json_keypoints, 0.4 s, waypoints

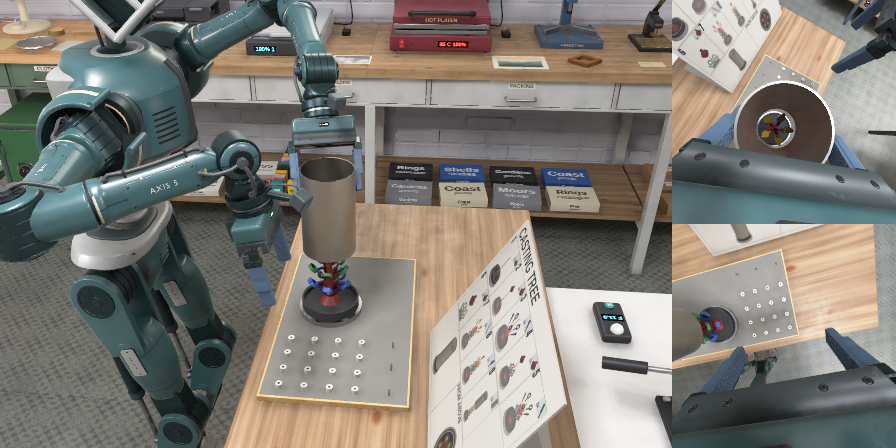R 411 -401 244, 21 -1 -98, 0 -100 1, 110. L 465 -188 290, 14 -55 -83, -96 -26 1, 99. Base. Camera 631 -1253 866, -12 85 -52, 99 13 -2
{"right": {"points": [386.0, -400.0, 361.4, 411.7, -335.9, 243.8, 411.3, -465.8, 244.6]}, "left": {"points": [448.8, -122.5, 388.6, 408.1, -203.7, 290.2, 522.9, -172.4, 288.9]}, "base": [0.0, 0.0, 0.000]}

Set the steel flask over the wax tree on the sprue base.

{"right": {"points": [385.1, -399.8, 361.9, 410.9, -335.6, 244.3, 410.5, -465.6, 245.1]}, "left": {"points": [448.2, -122.2, 344.7, 413.2, -201.0, 245.8, 515.5, -173.1, 244.2]}, "base": [-0.1, -0.2, 0.000]}
